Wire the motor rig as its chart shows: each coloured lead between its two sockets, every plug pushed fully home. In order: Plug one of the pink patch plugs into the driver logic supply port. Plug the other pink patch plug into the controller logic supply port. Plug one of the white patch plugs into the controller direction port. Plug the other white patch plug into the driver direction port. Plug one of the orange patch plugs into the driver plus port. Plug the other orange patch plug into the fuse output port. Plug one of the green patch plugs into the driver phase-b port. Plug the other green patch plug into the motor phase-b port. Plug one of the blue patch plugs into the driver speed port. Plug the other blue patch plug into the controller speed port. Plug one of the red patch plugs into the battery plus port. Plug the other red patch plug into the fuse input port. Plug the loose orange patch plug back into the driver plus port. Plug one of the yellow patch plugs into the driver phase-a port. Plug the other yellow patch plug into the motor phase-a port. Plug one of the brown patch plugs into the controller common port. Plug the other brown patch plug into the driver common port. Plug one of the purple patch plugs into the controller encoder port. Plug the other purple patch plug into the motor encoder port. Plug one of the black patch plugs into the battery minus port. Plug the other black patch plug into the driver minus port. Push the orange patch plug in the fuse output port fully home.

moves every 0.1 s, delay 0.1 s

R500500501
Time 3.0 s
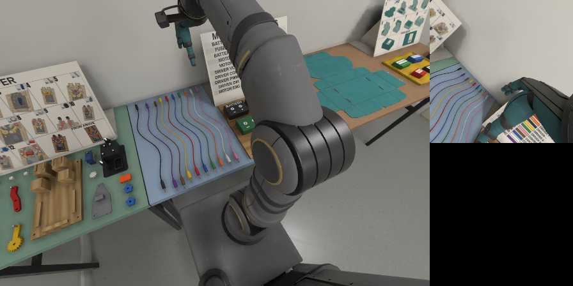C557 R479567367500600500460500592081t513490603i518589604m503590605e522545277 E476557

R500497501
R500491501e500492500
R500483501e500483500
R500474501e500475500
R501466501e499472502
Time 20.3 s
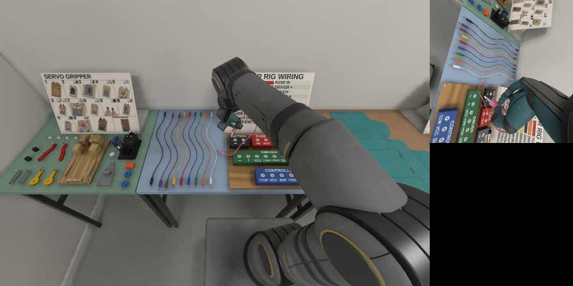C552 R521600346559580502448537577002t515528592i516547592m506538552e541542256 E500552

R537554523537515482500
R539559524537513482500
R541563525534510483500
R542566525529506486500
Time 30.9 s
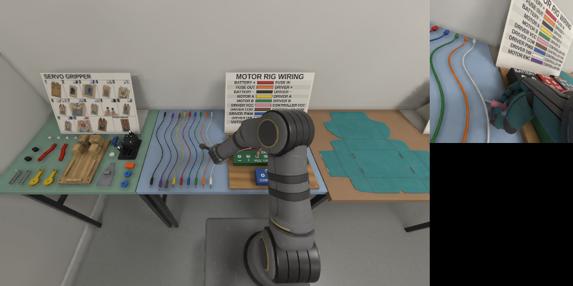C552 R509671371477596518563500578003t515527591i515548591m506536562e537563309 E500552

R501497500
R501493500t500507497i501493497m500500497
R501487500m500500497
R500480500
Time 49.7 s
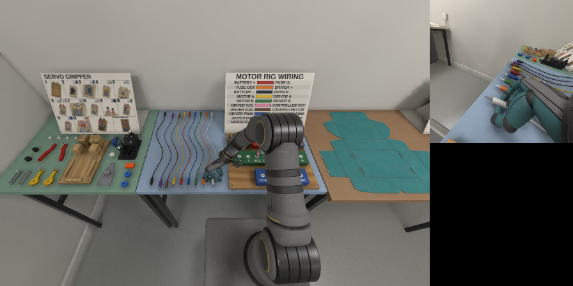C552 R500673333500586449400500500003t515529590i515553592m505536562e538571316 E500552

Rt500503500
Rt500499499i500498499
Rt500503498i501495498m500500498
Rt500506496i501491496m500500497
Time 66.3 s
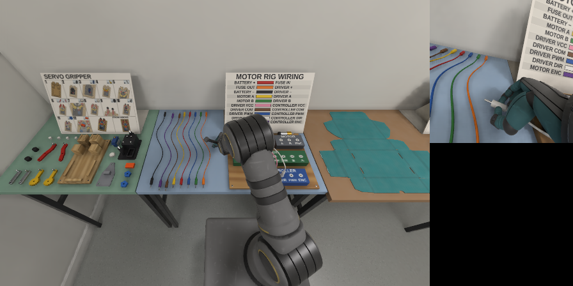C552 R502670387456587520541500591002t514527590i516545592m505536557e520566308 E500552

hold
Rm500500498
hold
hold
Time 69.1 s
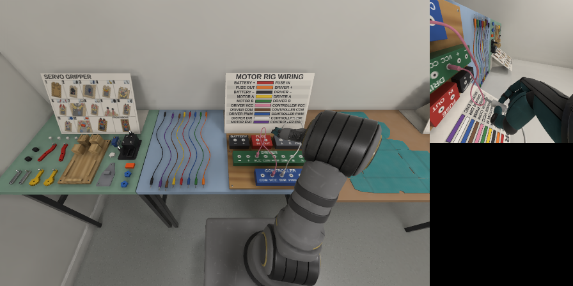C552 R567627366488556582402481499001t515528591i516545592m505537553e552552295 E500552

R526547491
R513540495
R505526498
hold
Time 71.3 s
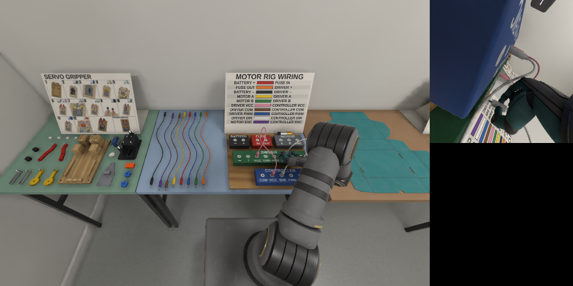C552 R579654361481535592402489484001t514528591i516546592m505537553e569575312 E500552

hold
hold
hold
hold
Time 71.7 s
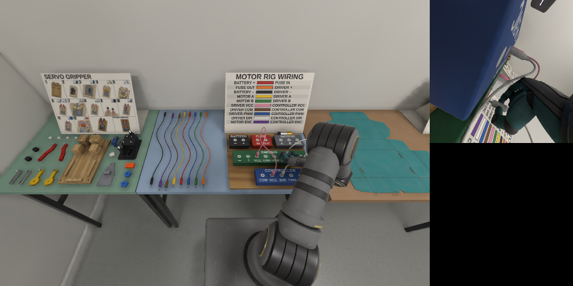C552 R579654361481535592402489484001t514528590i516546592m505537553e569575312 E500552

R500499501
R500493501
R500485501
R500477501
R500472500
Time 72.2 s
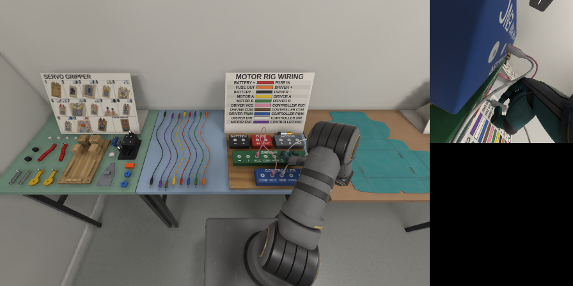C552 R579651361481535592402489484001t515528591i516545592m505537553e568572311 E500552

R500471500
R500479500
hold
R500495501
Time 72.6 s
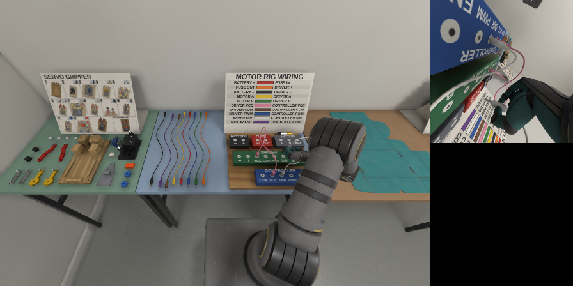C552 R579644361482535592402489484001t515528591i516545592m505537553e566568308 E500552

hold
hold
hold
R500508500497500498500
R500516501493500495500
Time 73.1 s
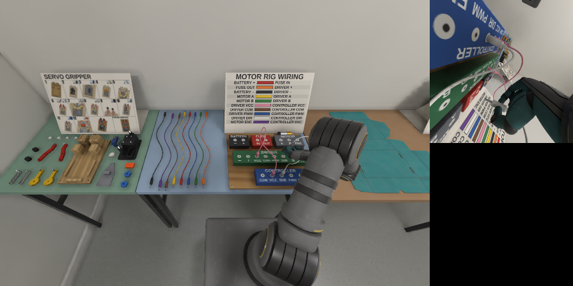C552 R579643361481535592402489484001t515528591i516545592m505537553e565567308 E500552

R499524502490500493500
R499525502489500492500
R499521502
R499515501
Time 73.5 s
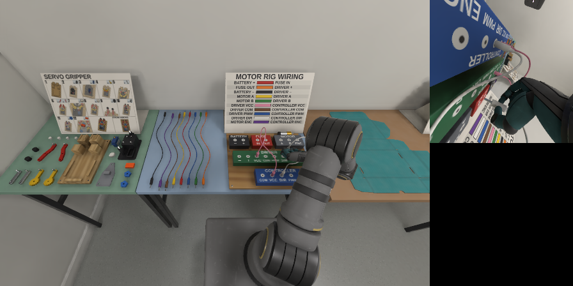C552 R579650362484545588401494485001t515528591i516545592m505537553e564569310 E500552

R499511500
R499507500
R500506500
R500506500
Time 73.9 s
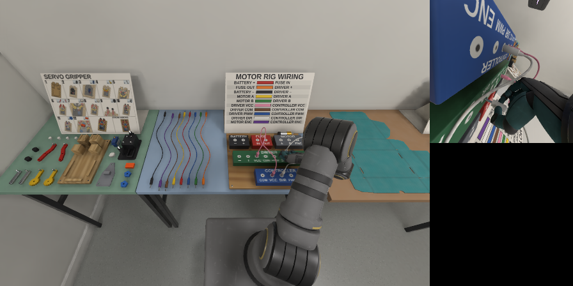C552 R578654362485547587401496485001t515528591i516545592m505537553e564570311 E500552

hold
hold
hold
hold
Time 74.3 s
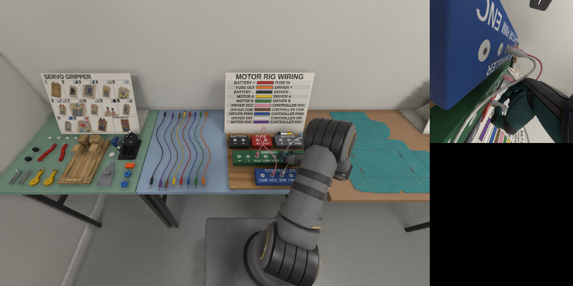C552 R578655362485547587401496485001t515528591i516545592m505537553e564571311 E500552

R500503501497500499500
R500506501494500498500
R500509501492499497500
R500511501491499497500
R500513500
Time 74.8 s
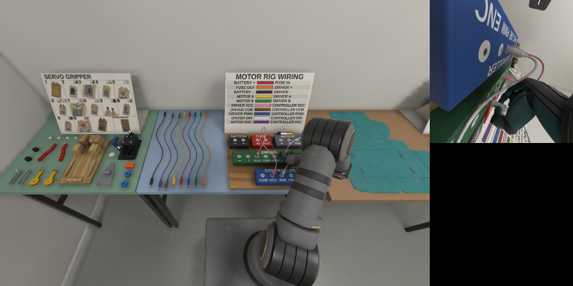C552 R578657362486551585401497485001t514528591i516545592m505537553e564571312 E500552

R500515500
R500514501
hold
R500509501
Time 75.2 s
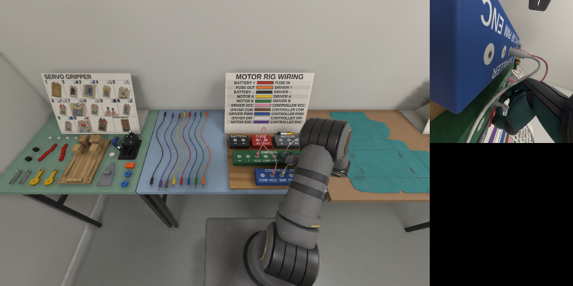C552 R579659362486555582401498484001t512528590i515546593m505537553e563572313 E500552

hold
hold
R500505501499498500500t504514493i503485490
R500504501499496500500t502505498i501494497
R500502501499494500500t500499500i500501500
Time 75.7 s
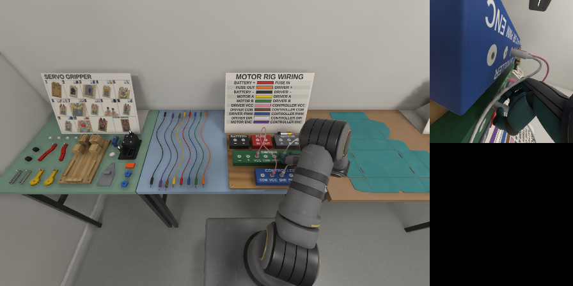C552 R577662360486556582401498485001t511528590i515546593m505537553e561575312 E500552

R500500501500494500500t501499500
R500499501500497500500t501498500i500502500
R499498501500501500500t501497500i500502500
R499498501500504500500t500494500i499507499m500500501
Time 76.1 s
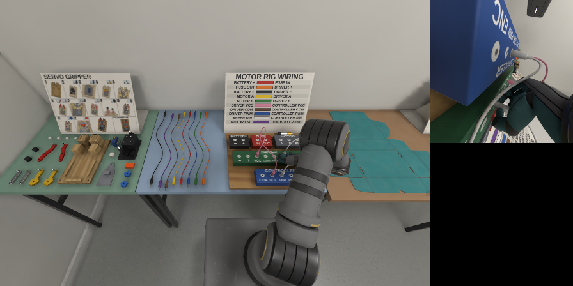C552 R578660361481556580402498479004t511526589i515548593m505537553e564573313 E500552

R500498500500506500500t501491502i498511499m500499505
R501494496t502494501i499508499m500499506
R502488491t503499500i500504499m500499506
R503474485t502503500m500500505e493482489
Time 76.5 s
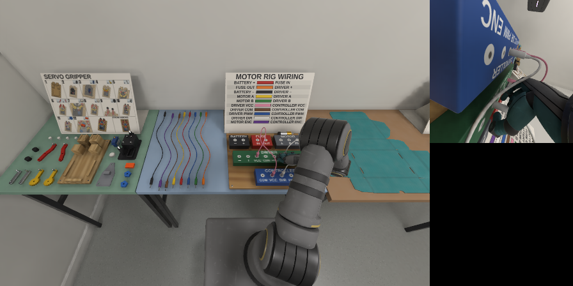C552 R579659361485557581401498484016t512518591i514557592m505536558e563572312 E500552

R501461481499500500500i500499500
R490448481493501500500
R475443483486501499500
R454449485478502498500
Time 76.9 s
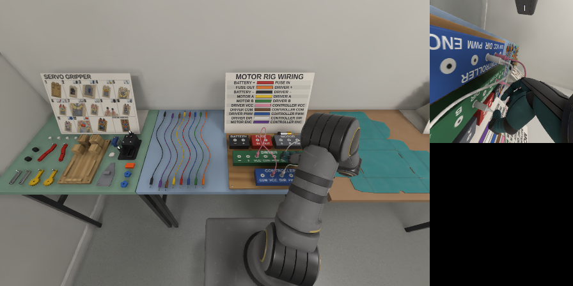C552 R577645355487561578401498485013t514521591i514557592m505536562e556560304 E500552

R437460486472502498500
R425472487468502498500
R420481487465502498500
R418488488463502497500
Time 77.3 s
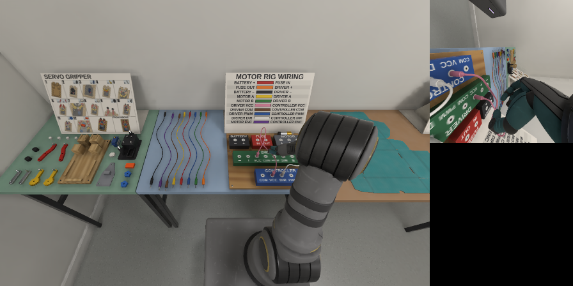C552 R559635351490580560401496488013t514521591i514557592m505536562e546549290 E500552

R417494488461503497500
R417501490461503496500
R416507491460503497500
R417515491460503497500
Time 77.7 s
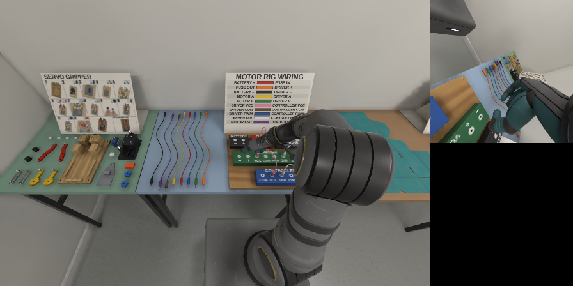C552 R531634345495598518400496493013t514521591i514557592m505536562e539545281 E500552

R418521492461503497500
R420528492463503497500
R424534491465503497500
R432546490467503497500
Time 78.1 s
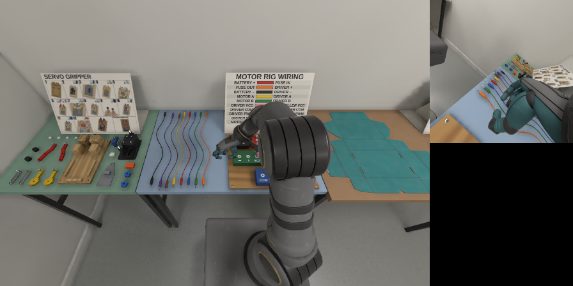C552 R506642341499597477400498497013t514521591i514557592m505536562e527552293 E500552

R444556489471503498500
R462562490477502499500
R480560491485502500500
R493549493e486535524
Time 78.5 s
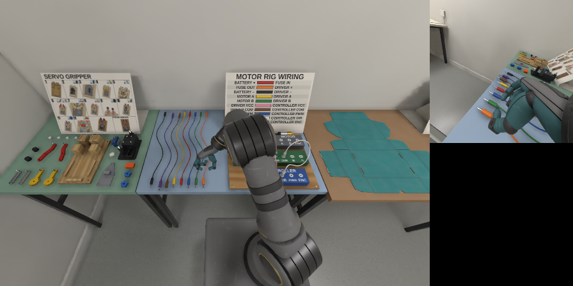C552 R491659337501587451400500499013t514521591i514557592m505536562e517566306 E500552

R499536495
R501521497
R501510499500500500500
hold
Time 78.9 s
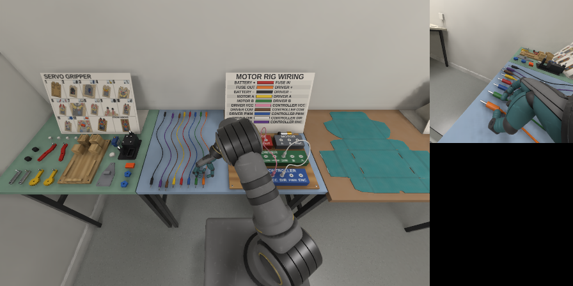C552 R490668336500586449400500500013t514521591i514557592m505536562e515572310 E500552

R501501500
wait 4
R501499500
hold
hold
R502503495
R502506491
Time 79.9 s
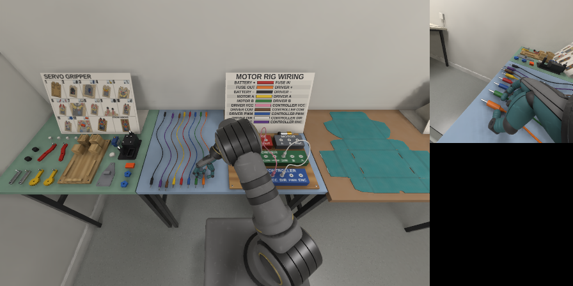C552 R490668336500586449400500500013t514521591i514557592m505536562e515572310 E500552

R502508491
R502507494
R504505498
R506504499
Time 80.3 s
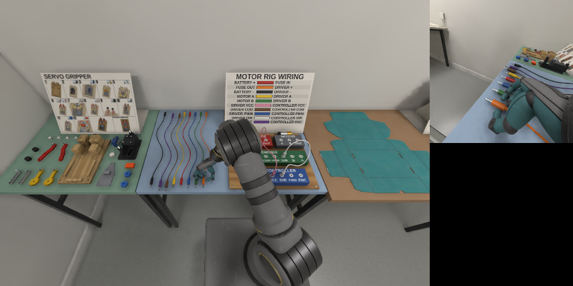C552 R491671333500586449400500500013t514521591i514557592m505536562e515572310 E500552

R507504500
R506505500
R504506500
R502506500
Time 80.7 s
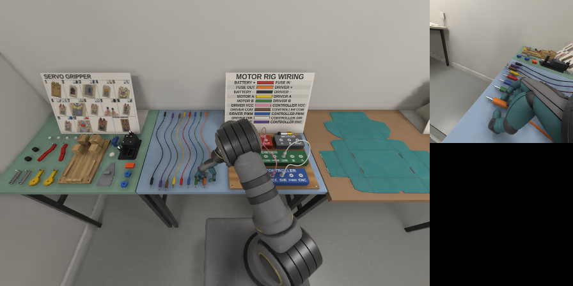C552 R492672333500586449400500500013t514521591i514557592m505536562e515573311 E500552

R501505500
Rt500501500m500500501
hold
Ri500498500
